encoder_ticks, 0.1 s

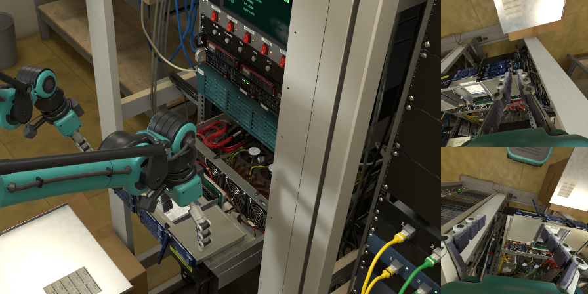R joints -15 19 119 -2 84 16, 542 -45 229, 10 0 -99, 0 100 0, 116. L joints 24 23 139 9 71 -26, 534 364 148, 36 0 -93, 0 100 0, 14. Torso joints 254. Camera 78 -712 1125, 48 59 -64, 79 -61 3
1873,2263,3402,2029,3006,2225,116,2325,2306,3629,2152,2856,1753,14,254

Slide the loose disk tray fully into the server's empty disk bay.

1842,2352,3475,2015,2976,2263,116,2341,2381,3732,2184,2801,1724,14,254
